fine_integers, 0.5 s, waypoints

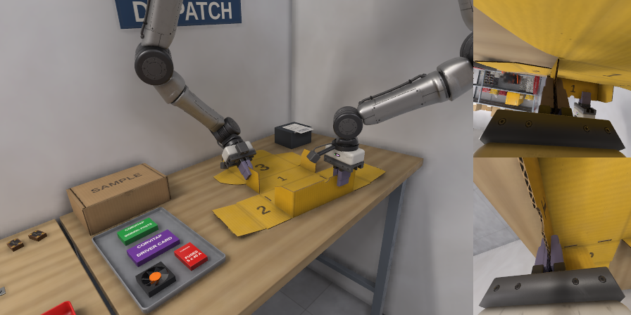R 58 -110 910, 2 2 -100, 79 61 3, 2. L 120 162 900, -61 -46 -64, 61 -79 0, 3. Base. Camera -725 72 1321, 91 14 -39, 12 -99 -6
5799,-10964,90971,13782,28088,374,245,11984,16249,89990,24870,8428,-11619,267,0,0,0

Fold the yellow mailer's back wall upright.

5768,-10952,90858,13802,28125,318,5,11531,15918,90582,25669,8756,-10395,0,-17,4,-2
